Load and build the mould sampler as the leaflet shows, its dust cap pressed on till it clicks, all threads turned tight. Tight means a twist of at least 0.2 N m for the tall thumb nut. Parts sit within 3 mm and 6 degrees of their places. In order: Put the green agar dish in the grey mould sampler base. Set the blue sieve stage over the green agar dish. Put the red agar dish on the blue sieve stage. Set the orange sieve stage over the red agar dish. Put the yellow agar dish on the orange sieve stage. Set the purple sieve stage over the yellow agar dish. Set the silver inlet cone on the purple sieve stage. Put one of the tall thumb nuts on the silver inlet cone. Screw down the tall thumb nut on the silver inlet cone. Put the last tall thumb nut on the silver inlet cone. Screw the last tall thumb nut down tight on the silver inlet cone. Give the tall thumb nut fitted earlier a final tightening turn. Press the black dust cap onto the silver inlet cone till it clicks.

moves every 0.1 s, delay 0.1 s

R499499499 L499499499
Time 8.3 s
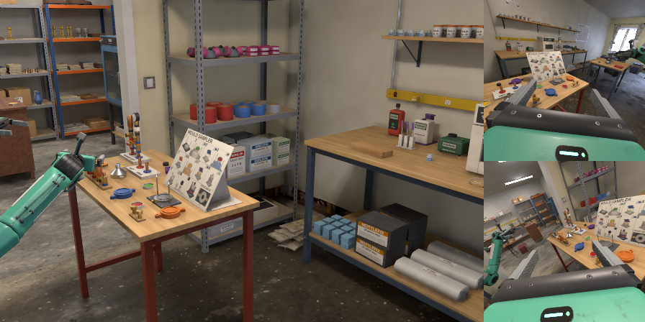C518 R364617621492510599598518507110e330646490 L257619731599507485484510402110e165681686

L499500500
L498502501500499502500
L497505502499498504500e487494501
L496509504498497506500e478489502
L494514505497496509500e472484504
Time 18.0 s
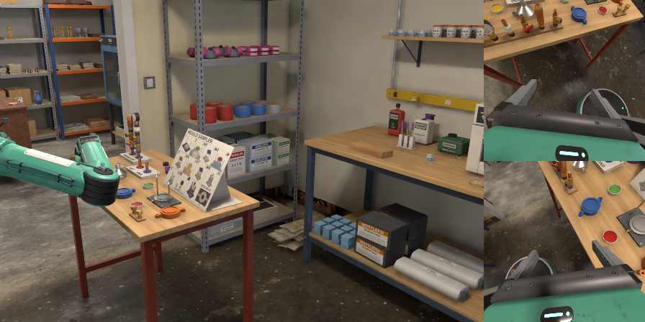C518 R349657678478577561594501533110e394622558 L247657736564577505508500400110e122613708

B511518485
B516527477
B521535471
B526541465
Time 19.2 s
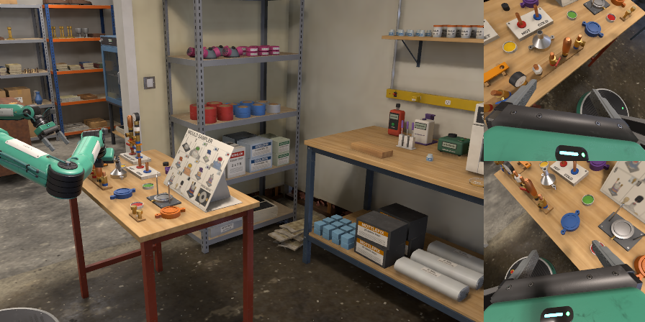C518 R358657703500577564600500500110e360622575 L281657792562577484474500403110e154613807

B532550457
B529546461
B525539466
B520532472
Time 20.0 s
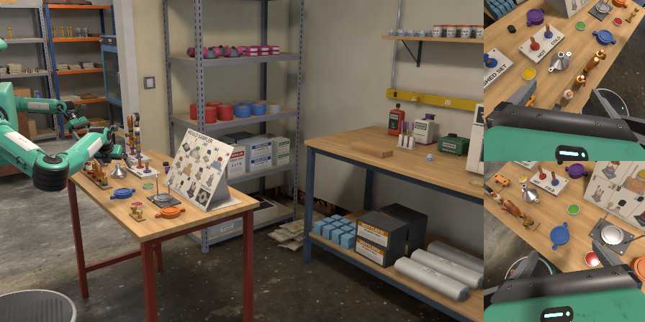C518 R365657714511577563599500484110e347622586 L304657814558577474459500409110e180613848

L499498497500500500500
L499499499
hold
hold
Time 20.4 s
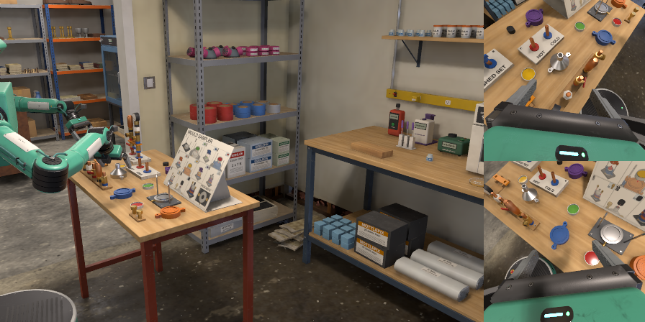C518 R365657713511577563599500484110e347622586 L304657813558577474459500409110e181613848

hold
hold
R501502503 L503503502
R504506510500500500493 L508508507500500500492
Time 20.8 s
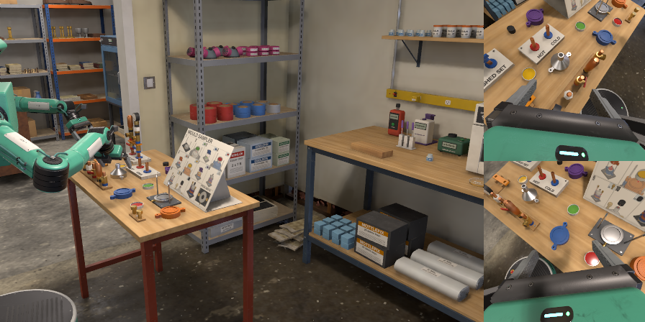C518 R365657713511577563599500484110e347622586 L304657814558577474459500409110e181613849

R509513522 L517516514
R514519532500500500487 L523522520500500500492e545428520
R517524538 L528527525e562422517
R517525540500500500494 L530530526501500500492
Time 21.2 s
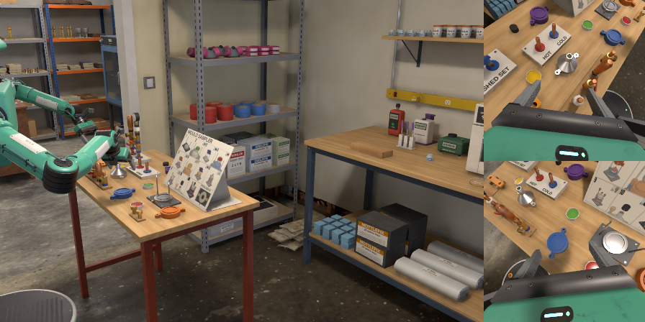C518 R370663724510577563599500484097e351627595 L312665821558577473459499409094e192595854

R517525542 L532531526501501499500
R517525543501500499494 L532530526500501499494
R515523539 L528527522e544506504
R514520533 L523522518e537505502
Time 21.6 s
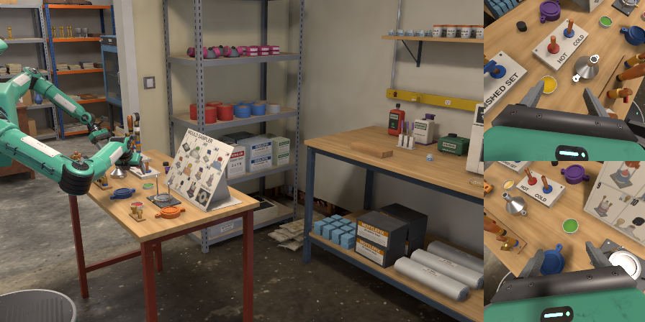C518 R378675743510577563599500484085e356635613 L326679832558577473458500409080e216582858

R513518530500501499495 L518516514e536498499
R514520532 L513512510e532493497
R513518530 L509506506e524493497
R509513522501500500500 L503502502500500499497e514496498
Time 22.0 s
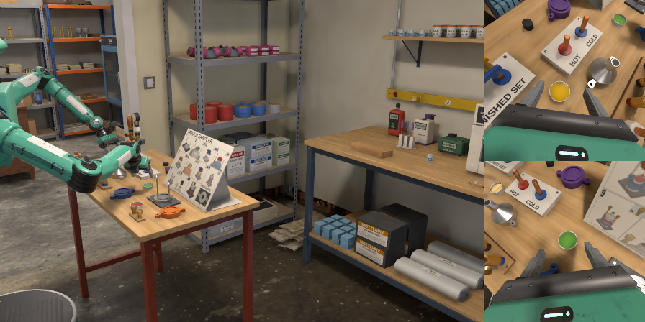C518 R384683757511577563599500484080e358640629 L333686838558577473458500409080e231581858

R505506512 L499500500e507499499
R502502504 Le502502500
R500499500500500500497
R500499498500500500497
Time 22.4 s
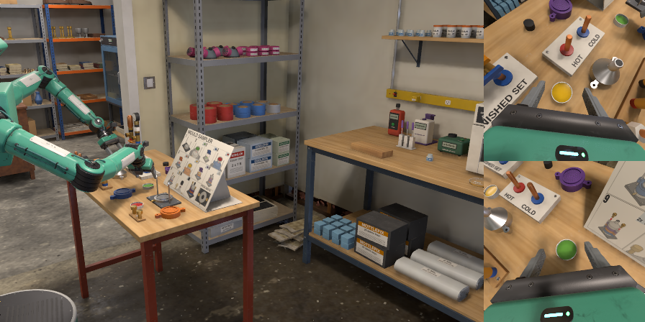C518 R386686762510576564599500484079e358641636 L333686839559576473459500409077e234580857

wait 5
R499499499
hold
L500498498
hold
hold
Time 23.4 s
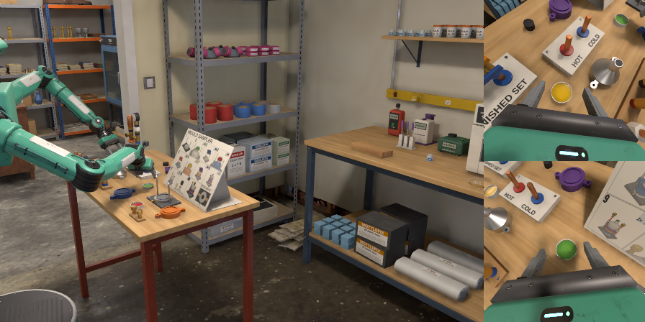C518 R386686762510577564599500484077e358641636 L334686839559577473458500409077e234580858

hold
R500503501
R500507503500500500495
R500514506
R501518508500500500494
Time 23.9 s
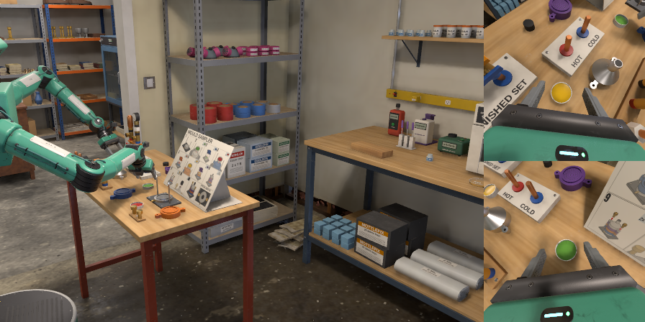C518 R386688763510577563599500484076e358642637 L334686839559577473458500409077e234580857

R501520507
R500517503
R499512501 L499498498
R499507499
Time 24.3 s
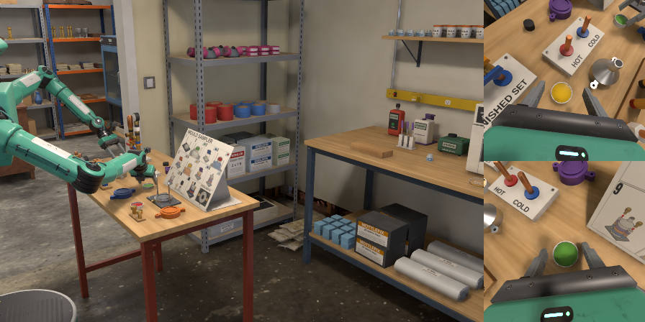C518 R387696766510577563599500484070e356645641 L334686839559577473458500409077e234580857

hold
hold
R500499499500500499483
hold
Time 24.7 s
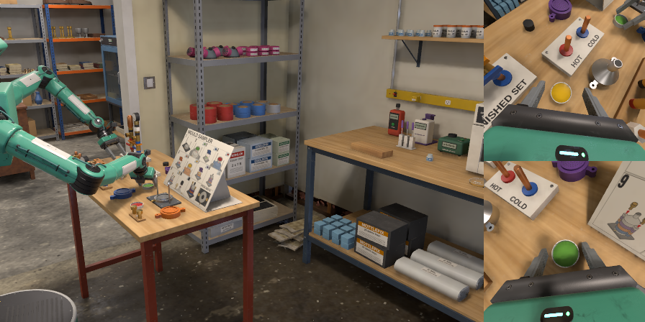C518 R387698766510577563599500484070e355646641 L334686838559577473458500409077e234580857

hold
hold
hold
R499498499501500500497
hold
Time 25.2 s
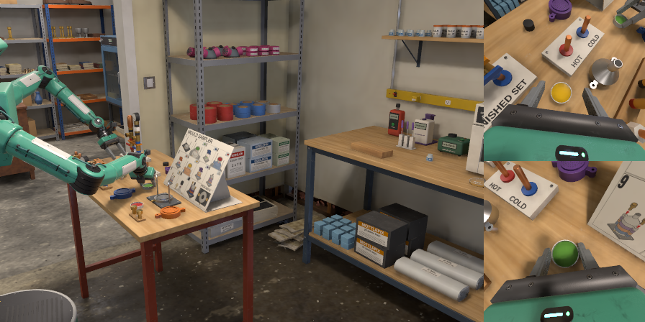C518 R387698766511577563599499484055e355646641 L334686838559577473458500409077e234580857

hold
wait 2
R500496497500501500500
R500492494500502500500
R500487484500505500500
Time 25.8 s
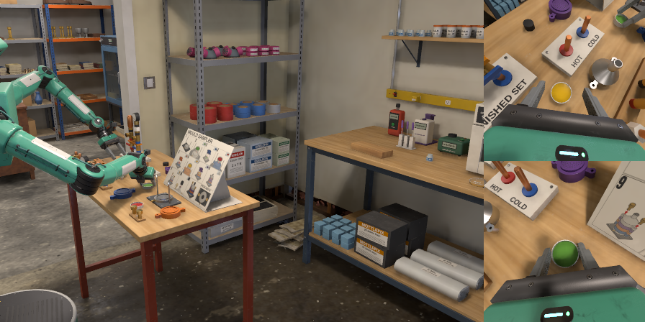C518 R387697766511576564599500483055e355646641 L334686839559577473458500409077e234580857

R501485473500509500500
R502485460500513500500
R502486451500516500500e495497458
R502488446500518500500e492497455
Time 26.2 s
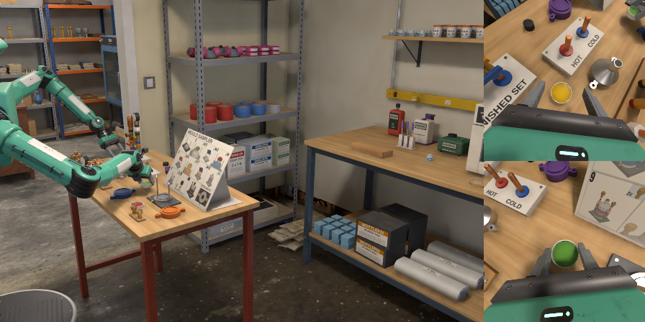C518 R388692753521576561595500468055e355645630 L334686838559576473458500409077e234580857

R502488445500518500500
R502488443500519500500
R503488443500519500500
R505490447500518500500
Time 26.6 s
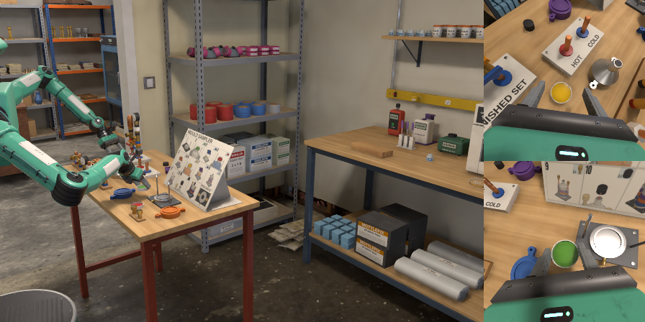C518 R389687729537576553583500444055e350644611 L334686838559576473458500409077e234580857

R508492451500518500500
R515497462499517501500e493495482
R521501474499516500500e498497494
R522503487500512500500
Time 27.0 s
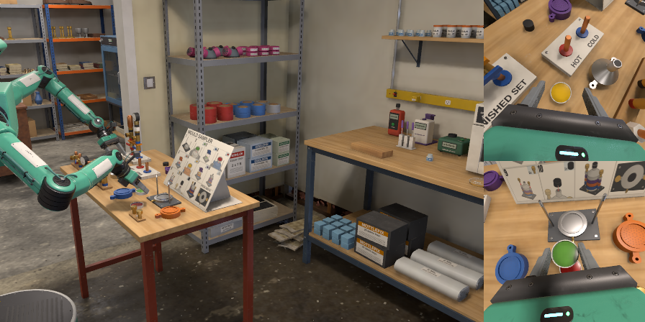C518 R394684711548577543566500425055e345642597 L333686838559577473458500409077e234580858

R517504495500508500500
R509502498
hold
hold
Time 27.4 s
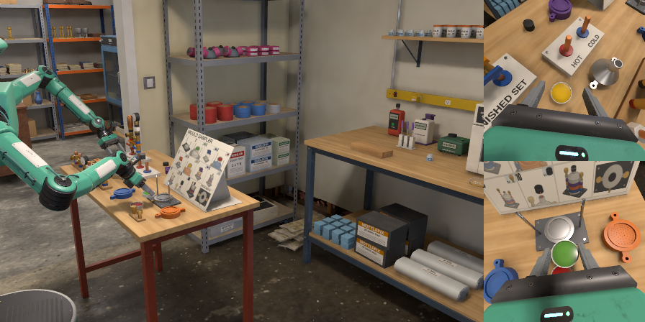C518 R400686709552577537558500419055e345643598 L334686838559577473458500409077e234580858

hold
R499500500
hold
hold
hold
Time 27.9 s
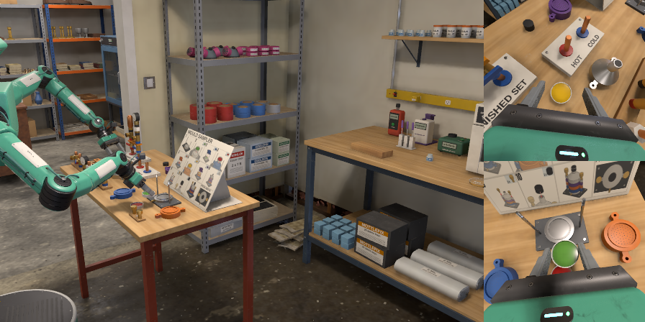C518 R400686709552577537558500419055e345643598 L334686838559577473458500409077e234580858

R502500502
R507501507
R514503514
R521505519
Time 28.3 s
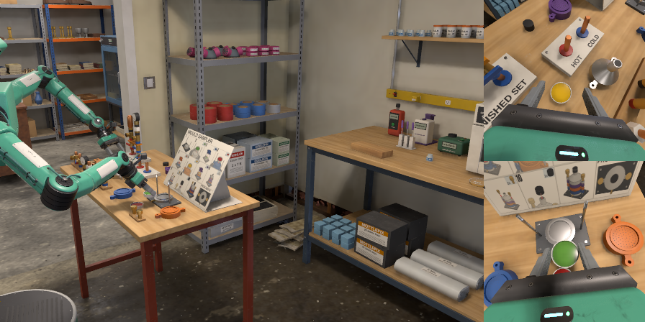C518 R402686711552577537558500419055e346643600 L334686838559577473458500409077e234580857

R524506523
R524506523
R518505517
R511502510
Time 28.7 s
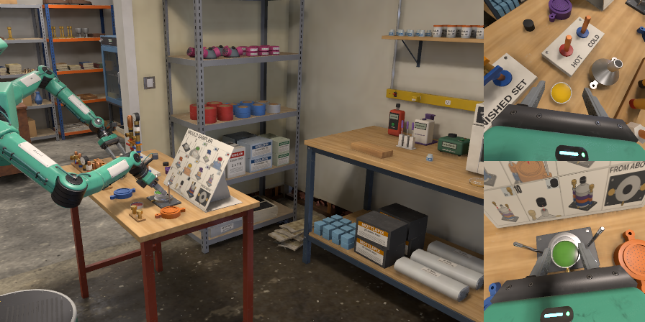C518 R413690721552577537558500419055e350646613 L334686839559577473458500409077e234580857

R504500503
R500499500
hold
hold
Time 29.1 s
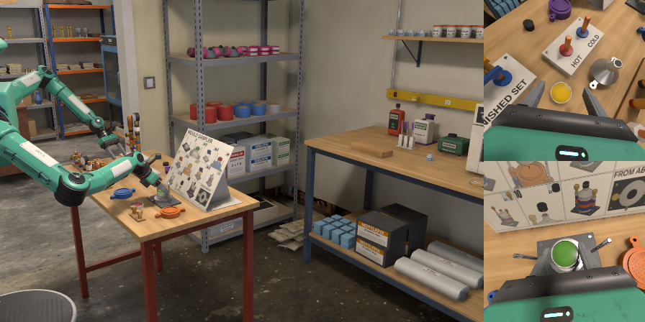C518 R414690723552577537558500419055e350646615 L334686838559577473458500409077e234580858

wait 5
R500499498
hold
hold
hold
R499501498
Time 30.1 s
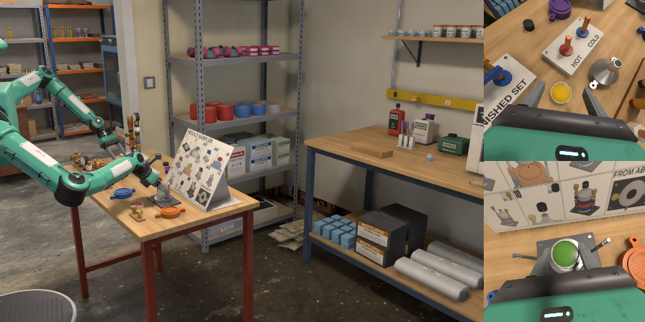C518 R414690722552577537558500419055e350646615 L334686838559577473458500409077e234580858

R499503498
R499505497
R499505498
R499504498
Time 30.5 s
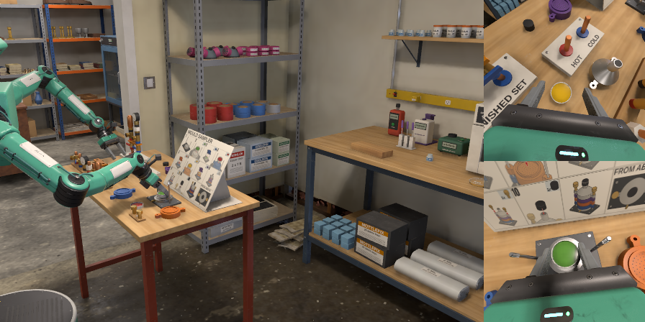C518 R414691722552577537558500419055e350647614 L334686838559577473458500409077e234580858

R499503499
hold
hold
hold
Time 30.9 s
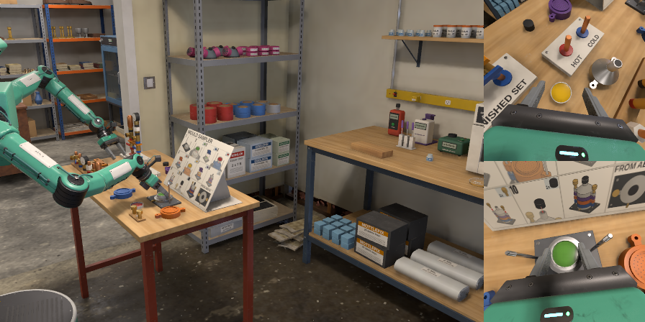C518 R414692722553576537558500419055e350647614 L333686838559576473458500409077e234580858

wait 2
R500500499
R499498499
R499498500500500500500
R499499500
R499501500
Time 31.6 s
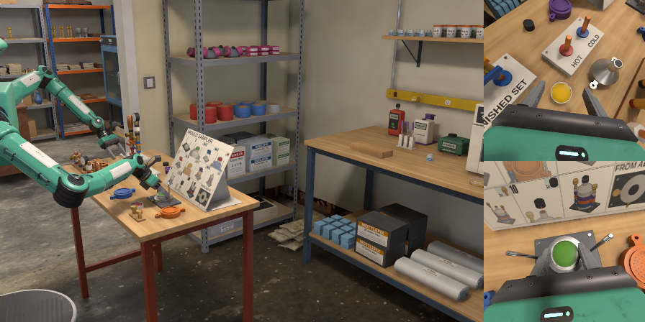C518 R414692722553576537558500419055e350647615 L334686838559577473458500409077e234580858

R499502499
hold
hold
hold
